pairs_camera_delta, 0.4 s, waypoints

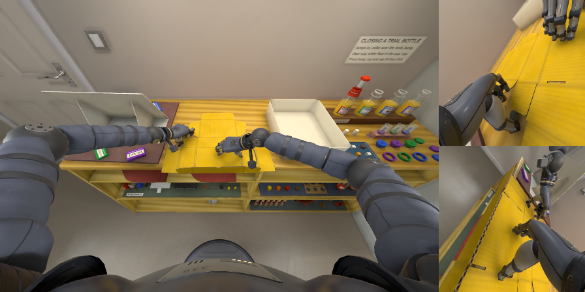R 50 44 742, 2 39 92, -99 -14 8, 96, tips 12 -10 123, 18 101 125, 4 101 125, -13 103 122, -28 101 104. L -172 -33 815, 10 39 91, -68 70 -23, 30, tips 13 -16 107, 16 -77 107, 6 -44 75, -10 -40 66, -22 -39 60. Base. Head 0 52. Camera 1461, 0 -62 -78

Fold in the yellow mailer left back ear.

R: position x=+3 y=+11 z=+15 rotation rx=-1.0 ry=+0.9 rz=-0.7 grip=-2 thumb thumb_x=+3 thumb_y=+4 thumb_z=+1 index index_x=+3 index_y=+0 index_z=+0 middle middle_x=+0 middle_y=+0 middle_z=+0 ring ring_x=+0 ring_y=+0 ring_z=+0 little little_x=-1 little_y=+0 little_z=+0 | L: position x=+7 y=-7 z=-3 rotation rx=-0.2 ry=+0.4 rz=-0.3 grip=-2 thumb thumb_x=+7 thumb_y=-2 thumb_z=-1 index index_x=+0 index_y=+0 index_z=+1 middle middle_x=+0 middle_y=+0 middle_z=+0 ring ring_x=+1 ring_y=+0 ring_z=+0 little little_x=+0 little_y=+0 little_z=+0 | base forward=+0 left=+0 turn_left=+0.0 | head pan=+0.1 tilt=+0.0
